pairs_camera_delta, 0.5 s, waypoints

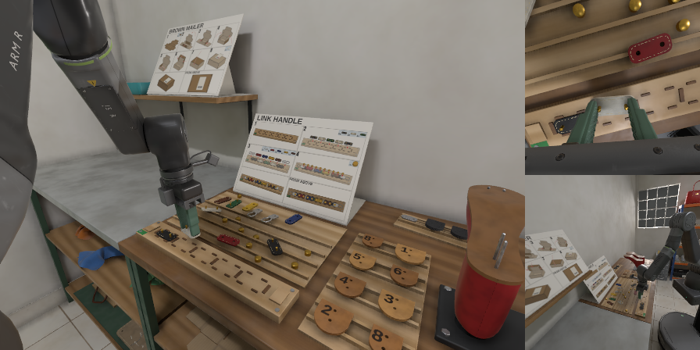R -173 122 604, 8 92 37, 69 22 -69, 38. Base. Camera 381, -1 -94 -35

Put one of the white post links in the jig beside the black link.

position x=-14 y=+18 z=-13 rotation rx=-0.5 ry=-9.2 rz=-4.8 grip=-8 | base forward=+0 left=+0 turn_left=+0.0
